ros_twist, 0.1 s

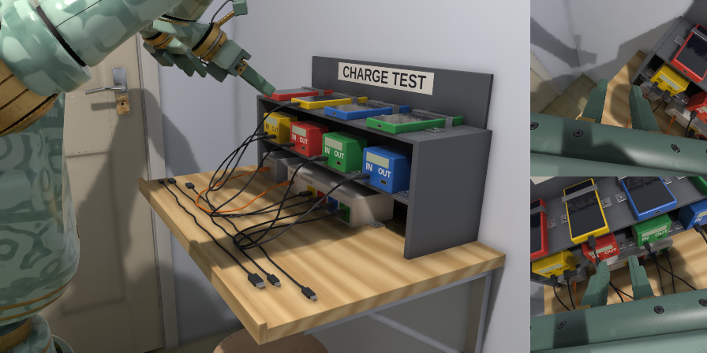R 525 -17 252, 76 -11 -64, -14 -99 -1, 26. L 469 224 268, 67 37 -64, 48 -88 0, 30. Base. Camera 101 -855 372, 43 85 -30, 89 -45 -1

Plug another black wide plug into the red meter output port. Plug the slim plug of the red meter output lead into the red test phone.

right_twist: {linear: {x: -0.156, y: -0.199, z: -0.011}, angular: {x: -0.06, y: 0.02, z: -0.78}}
right_gripper: {position: 0.029}
left_twist: {linear: {x: -0.047, y: 0.002, z: -0.043}, angular: {x: 0.05, y: 0.07, z: 0.70}}
left_gripper: {position: 0.030}
cmd_vel: {linear: {x: 0.000, y: 0.000}, angular: {z: 0.00}}
